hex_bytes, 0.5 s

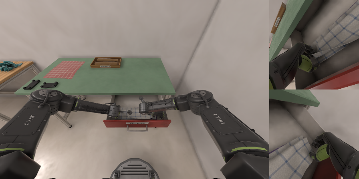R 177 665 367, 13 99 2, 93 -13 34, 25, tips 15 27 124, 21 67 125, 4 66 125, -13 65 122, -28 68 109. L -144 667 367, -17 98 -10, 0 -10 -99, 32, tips 15 -24 124, 21 -72 125, 4 -71 125, -13 -68 122, -28 -71 109. Base. Head 0 45. Camera 1419, 0 71 70, 100 0 0

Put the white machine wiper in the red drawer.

7FA80A7F4800800800C5180180F7F78008008007F97EC8038008008008008008008068297ED7BA80180EB1380080080080383180F80182F80C800800800800800800800800800800800
